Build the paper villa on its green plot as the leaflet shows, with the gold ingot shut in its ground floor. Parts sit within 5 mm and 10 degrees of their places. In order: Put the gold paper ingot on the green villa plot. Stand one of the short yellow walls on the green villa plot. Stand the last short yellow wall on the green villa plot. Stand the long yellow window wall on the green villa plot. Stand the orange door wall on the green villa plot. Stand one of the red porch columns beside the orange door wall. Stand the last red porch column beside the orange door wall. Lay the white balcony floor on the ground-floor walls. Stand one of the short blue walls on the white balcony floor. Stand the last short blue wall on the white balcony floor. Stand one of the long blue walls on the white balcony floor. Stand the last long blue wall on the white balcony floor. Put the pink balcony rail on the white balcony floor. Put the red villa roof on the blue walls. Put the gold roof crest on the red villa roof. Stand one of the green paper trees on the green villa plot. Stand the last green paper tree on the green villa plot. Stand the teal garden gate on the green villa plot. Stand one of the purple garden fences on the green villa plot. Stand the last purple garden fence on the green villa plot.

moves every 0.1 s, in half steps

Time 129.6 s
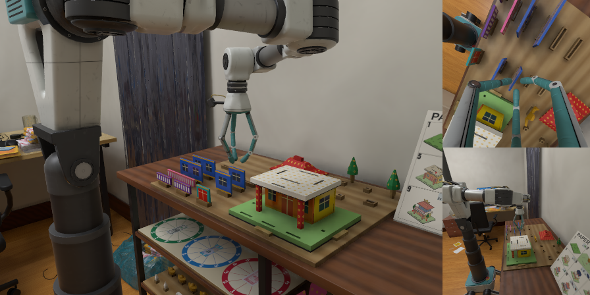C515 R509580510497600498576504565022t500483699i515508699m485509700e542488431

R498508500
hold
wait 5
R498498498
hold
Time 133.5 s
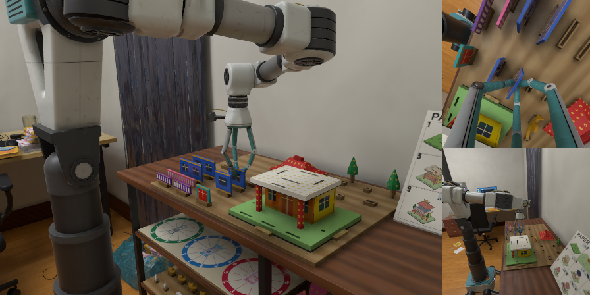C515 R510590509497600498576504565003t500490699i505504699m495504699e541494431

R496464500500502500500
R498436500500510500500
R500416498500518500500
R508394490500532498500
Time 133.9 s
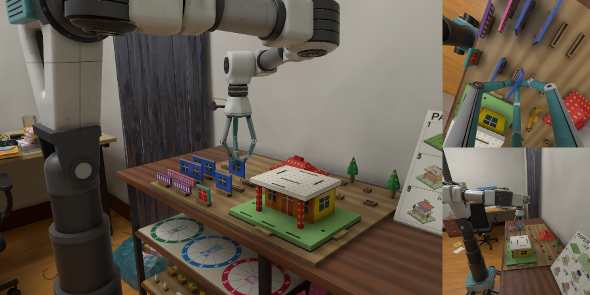C515 R510580509497600498579503561003t500490699i505504699m495504699e543490430

R517386474500546498500
R539400449500558498500
R560426422500568500500
R577452402498572500500
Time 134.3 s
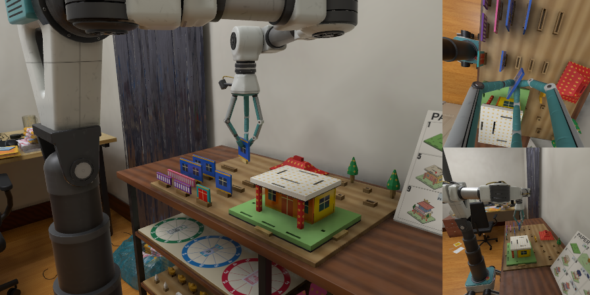C515 R517565501498600500595502531003t500490699i505504699m495504699e547481421

R583464394498574500500e533478377
R583470392498574500500e527476371
R583472394500574500500
R583472394500574500500
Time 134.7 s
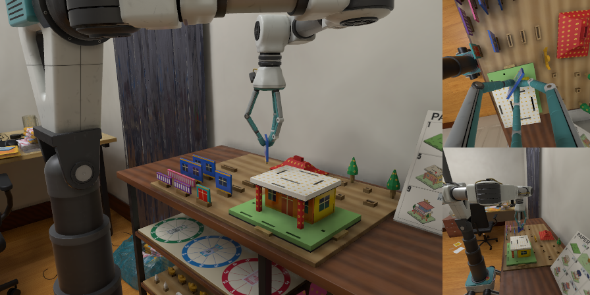C515 R531560483497600501599503489003t500490699i505504699m495504699e552477399

R583472394500572500500
R583472394498572500500
R581474394498572500500
R581476398500570500500
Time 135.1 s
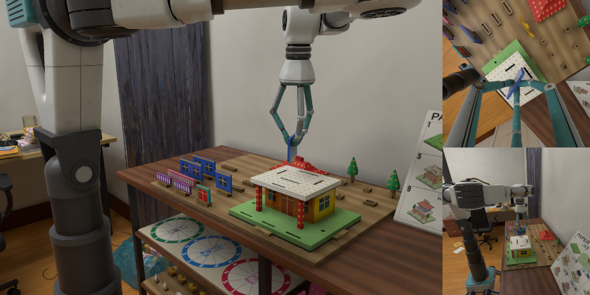C515 R546556465497600502586503450003t500490699i505504699m495504699e553476378

R575484404500566500500e481492393
R560504422500554500500e482498418
R542526443498540500500
R523538467498522500500
